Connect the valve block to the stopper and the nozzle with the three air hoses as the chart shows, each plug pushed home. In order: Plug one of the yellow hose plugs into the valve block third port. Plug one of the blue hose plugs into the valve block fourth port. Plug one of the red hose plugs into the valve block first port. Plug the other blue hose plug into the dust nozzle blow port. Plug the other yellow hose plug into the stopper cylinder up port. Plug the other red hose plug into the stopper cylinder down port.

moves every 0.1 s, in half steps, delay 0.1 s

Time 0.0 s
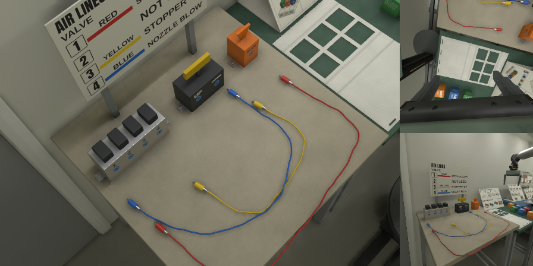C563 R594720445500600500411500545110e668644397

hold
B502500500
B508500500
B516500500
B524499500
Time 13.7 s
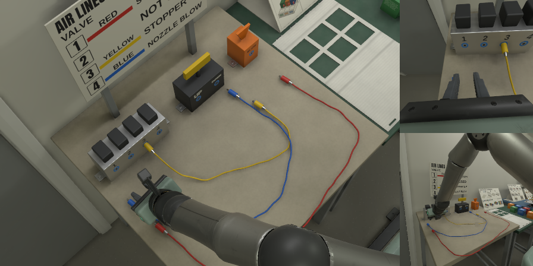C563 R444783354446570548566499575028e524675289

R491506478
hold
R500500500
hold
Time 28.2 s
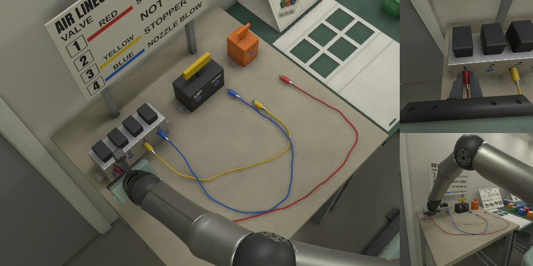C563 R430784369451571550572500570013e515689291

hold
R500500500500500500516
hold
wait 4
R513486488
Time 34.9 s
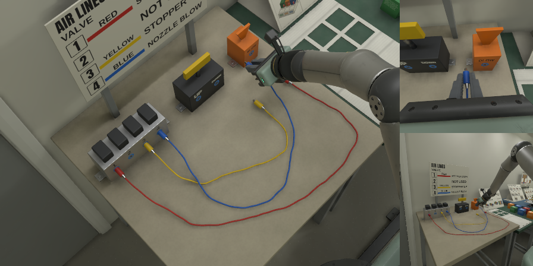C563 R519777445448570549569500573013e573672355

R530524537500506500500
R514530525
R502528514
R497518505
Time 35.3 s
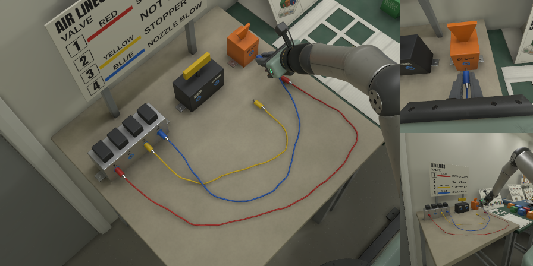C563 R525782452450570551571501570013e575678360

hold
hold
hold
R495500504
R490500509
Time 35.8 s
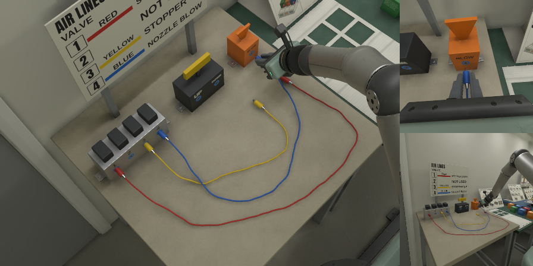C563 R525784453450570551571500570013e574679361

R490500509
R492500509
R491498511
R491500511
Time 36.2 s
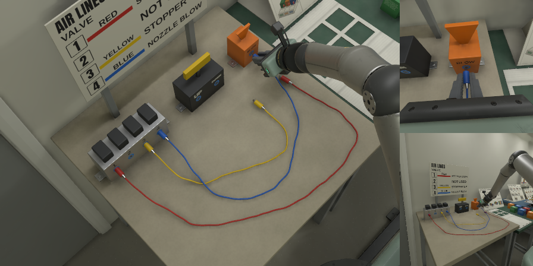C563 R522784455450570551571500570013e573681362

R488500510
R487500512
R485500513
R485500513
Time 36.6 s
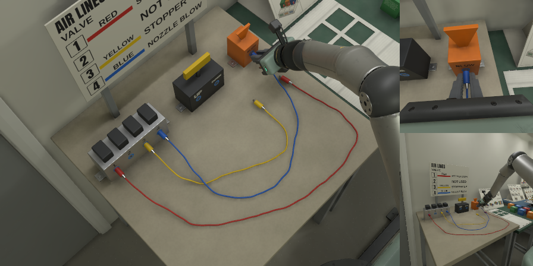C563 R522784456450571550571500570013e572682362

R485500513
hold
R493500504502500501500
R498500501
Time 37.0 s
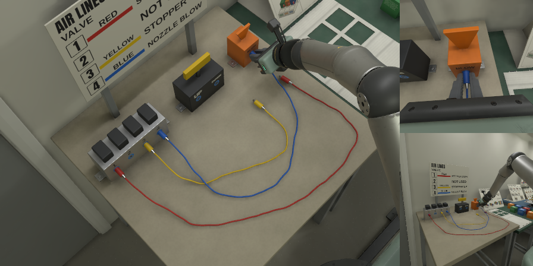C563 R521784457450571551572500570013e571683362

R499500498
R503500495
hold
hold
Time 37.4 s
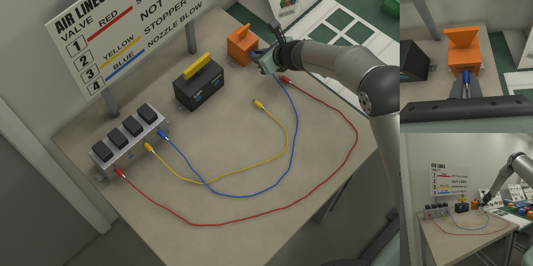C563 R521784457450570552572500570013e572682362

R500498500500500500500
hold
hold
hold
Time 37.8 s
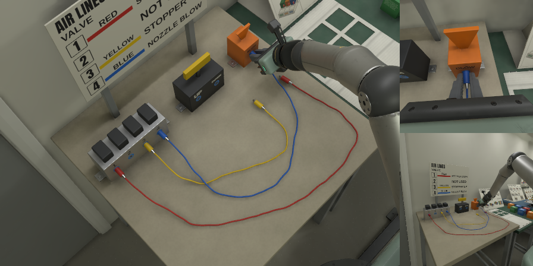C563 R521784457450570551572500570013e572682362

R500500500
hold
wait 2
R500500500500500500516
hold
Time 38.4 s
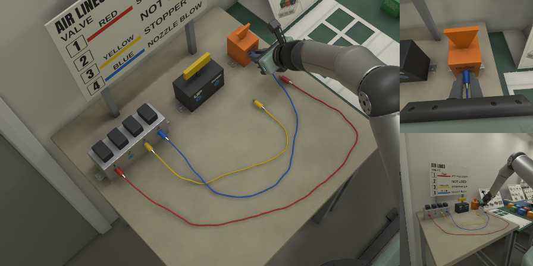C563 R521784457450570551572500570013e572682362

hold
hold
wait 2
R512486484
R523474466
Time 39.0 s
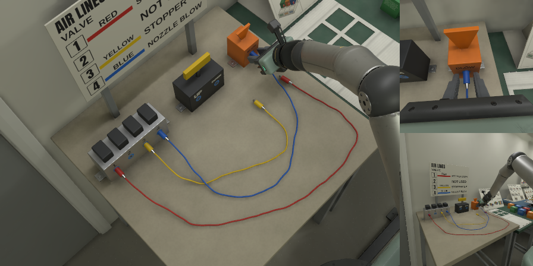C563 R521783456450570551572500570029e572682362

R524474442500502500500
R517488424
R504506409498502499500
R497518401498504499500
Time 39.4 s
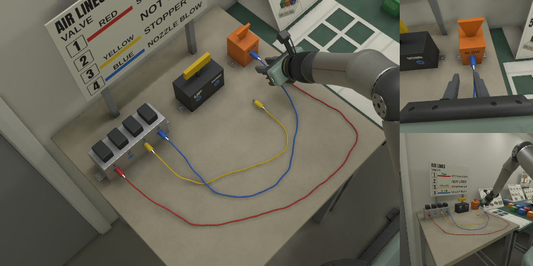C563 R526779443451570552573500569029e574672355

R494524406499504498500
R495522416
R497518436500502500500
R497510457500502500500
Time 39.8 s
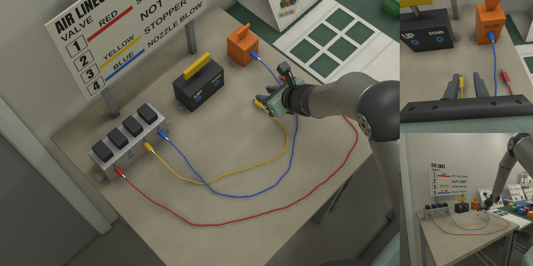C563 R525784423452570553574500567029e565666345

R499506477
hold
hold
hold
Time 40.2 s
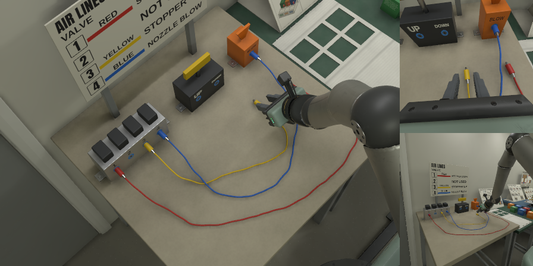C563 R525785419453570553575499566029e562665342

R494512506500496500500
R491524511500492500500
R491528511498492501500
R492526509498494501500
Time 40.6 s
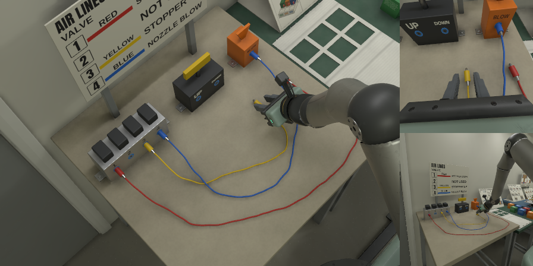C563 R524788420451570551572500569029e561668345

R494524508
R495520506
R497510503
hold
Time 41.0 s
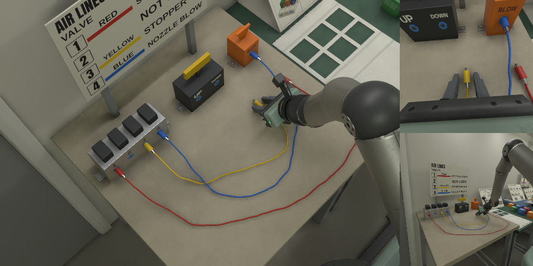C563 R523793422450571550571500571029e560672348

hold
R502498499500500500471
hold
R500500500
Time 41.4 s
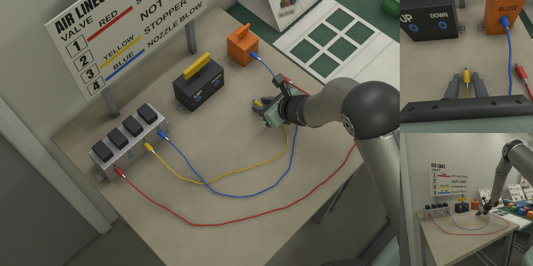C563 R523793422450571550571500571014e560672349

hold
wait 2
R488486495
R472472492
R454462485
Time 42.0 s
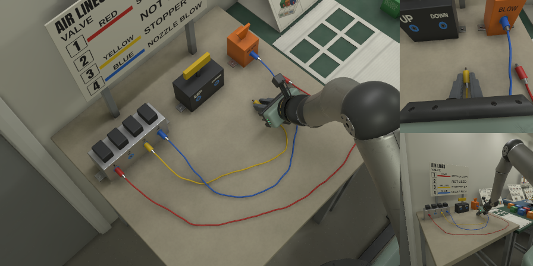C563 R522792421450571550571500571013e560672348

R435462480
R423472473499502498500
R414484472
R418492477
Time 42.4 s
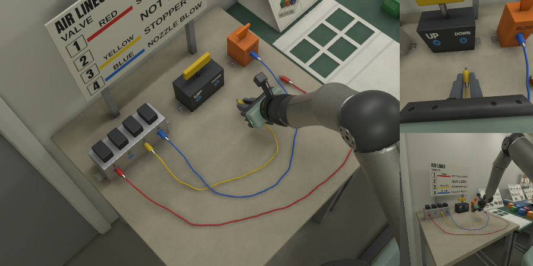C563 R509784417450571550571500570013e556667340

R428494484
R443496498
R455500509
R465502517
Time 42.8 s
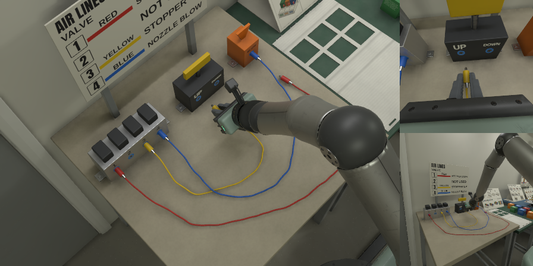C563 R493783413451571550571500570013e549669336

R474502518
R487502512
hold
R500500500500502500500
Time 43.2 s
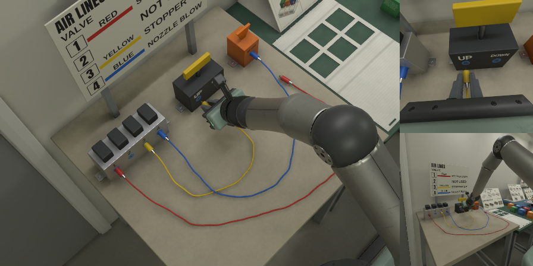C563 R487784416451571550571500570013e547672338

hold
hold
R497500505
R494500508499498498500
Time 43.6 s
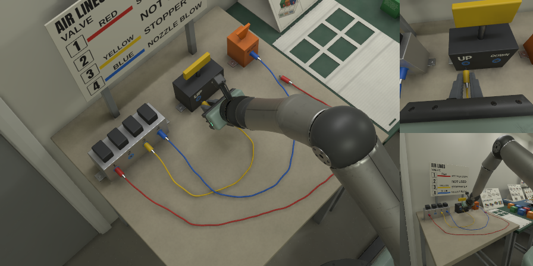C563 R487784416451571551572500569013e547672337

R491500511
R491500511
R490500509
R490498509
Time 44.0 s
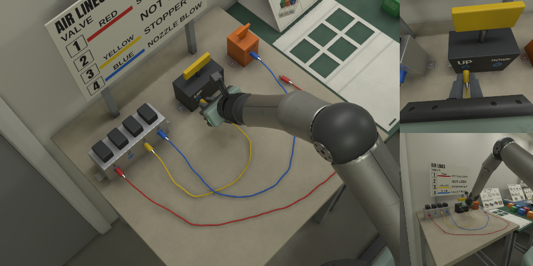C563 R485784418452572550571499570013e548673340

R489500512
R488500514501500502500
R486500515
R484500517
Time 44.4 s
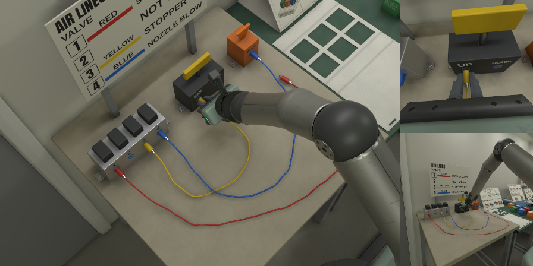C563 R484784419452573549571500570013e548674341

R484500515
hold
R492500507
R495500504
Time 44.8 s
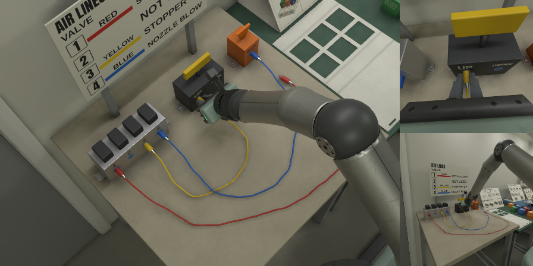C563 R483784420452573549572500570013e549675342

R498500501
R500500500
R501500498
hold
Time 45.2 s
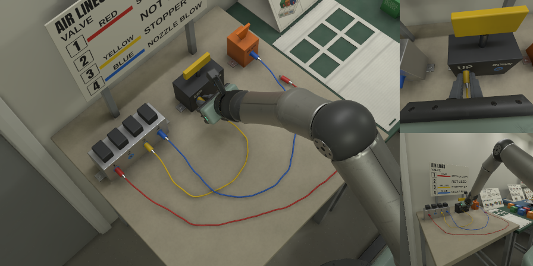C563 R483784420452572550572500570013e548675341

hold
R501498498500500500516
hold
R500500500
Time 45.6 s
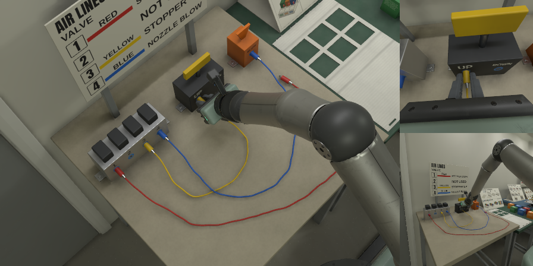C563 R483784420451572550572500570029e548674341

hold
hold
hold
R512486490
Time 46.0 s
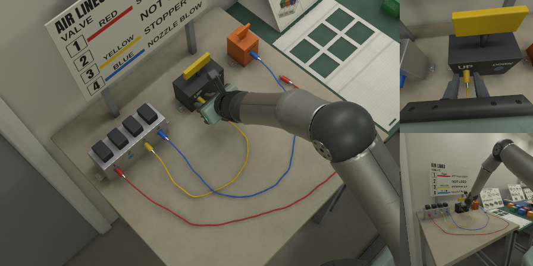C563 R483784420451572550572500570029e548674341

R526474482
R545472484
R561480496
R576492515
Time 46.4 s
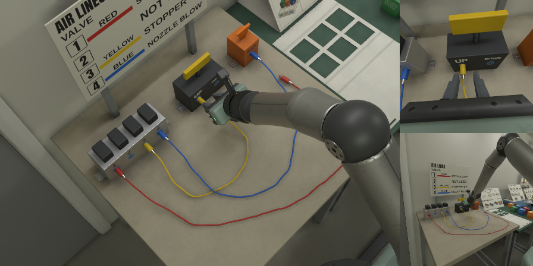C563 R491779417452572550572500570029e551669338

R586502528501500502500
R590510535
R590510535e552500532
R590510535501498502500
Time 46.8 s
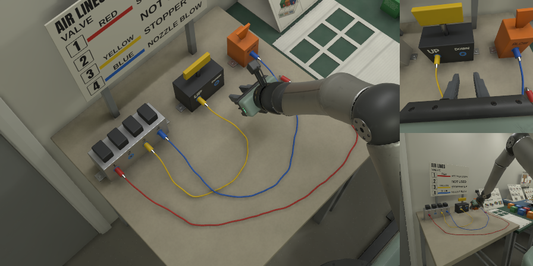C563 R510779424451571551572500570029e563666344

R590510535
R593512537
R588512536502500499500
R583512533
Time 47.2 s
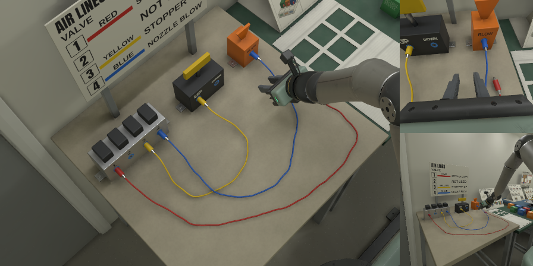C563 R530782432450570551571500570029e575667351

R573514528
R554512521
R536508514
R519504507
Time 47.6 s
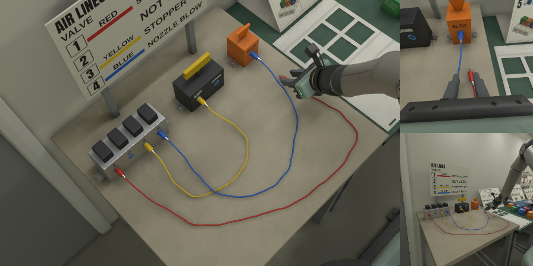C563 R544784438450570551571500570029e583669356

hold
hold
hold
R496508507501492502500
R493516511501486502500
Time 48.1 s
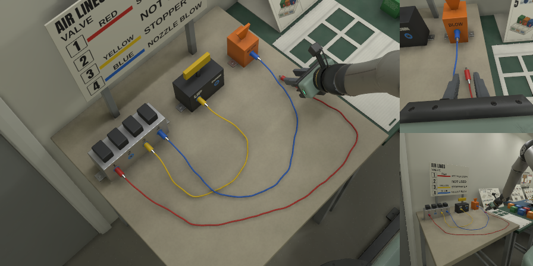C563 R545785438450570551571500570029e584670356

R495524512500486500500
R493526511500488500500
R492528509500492500500
R494526506
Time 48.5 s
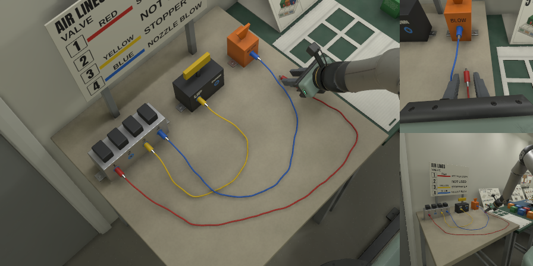C563 R544789441445570546564500577029e586675361

R495516504
hold
hold
R502500499500500500471
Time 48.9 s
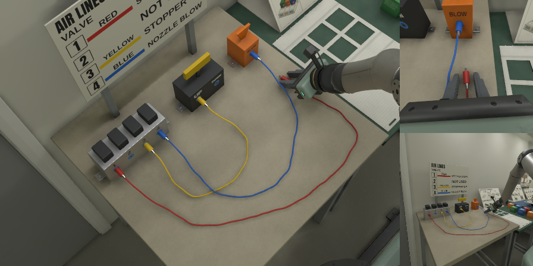C563 R542793442444570545563500578029e585679363

hold
R500500500
hold
hold
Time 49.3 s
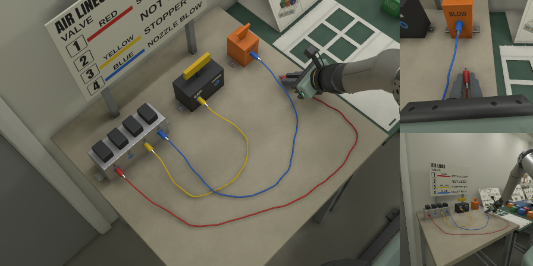C563 R543793442444570545563500578012e585678363

hold
R490486495
R476472489500502500500
R456462480500504500500
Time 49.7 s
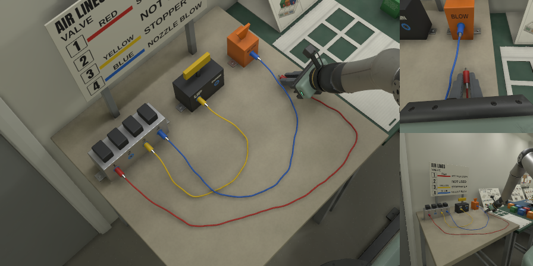C563 R541791441444570545563500578012e585678363

R439464472500504500500
R425474466500506500500
R418486462498508501500
R415492461498508499500
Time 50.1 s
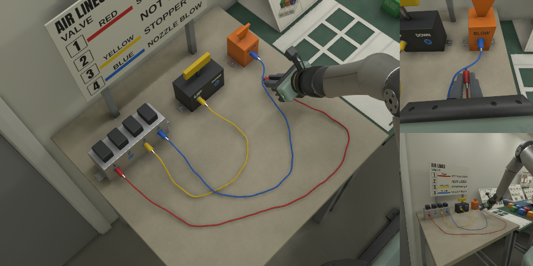C563 R527784434446570547566500575012e578671356

R415492461499508498500
R423496465500508500500
R434498476500506500500
R445498492500504500500
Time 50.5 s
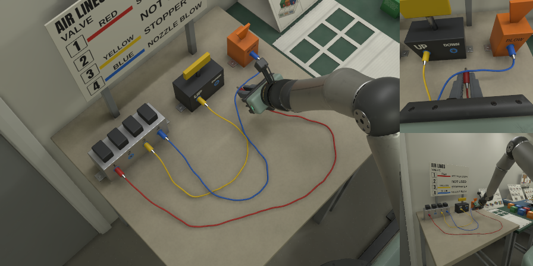C563 R510783426449570550570500571012e565670349

R454500506
R465502515
R476502518
R487500512
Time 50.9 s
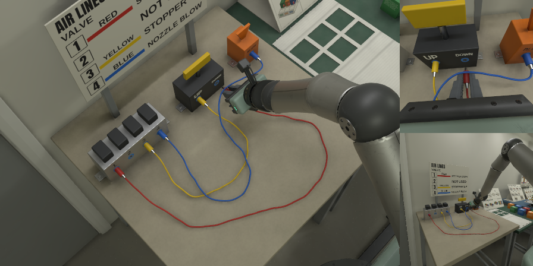C563 R501783427450570550571500570012e559672347

hold
R500500500
hold
hold
R495500504
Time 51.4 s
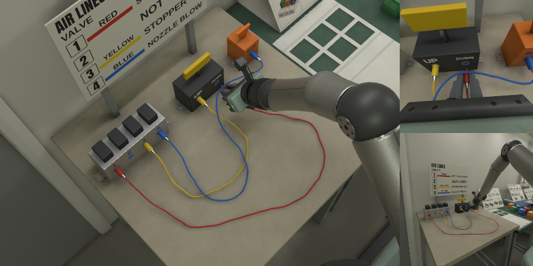C563 R499784429450570550571500570012e559673348

R492500509499500498500
R491500511
R490498509
R490500509
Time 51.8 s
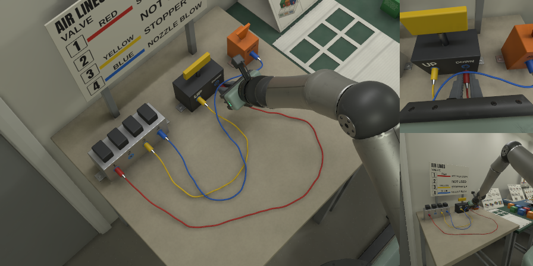C563 R498784430451571550571500570012e559674350

R490500509
R489500512
R485500513
R486500515
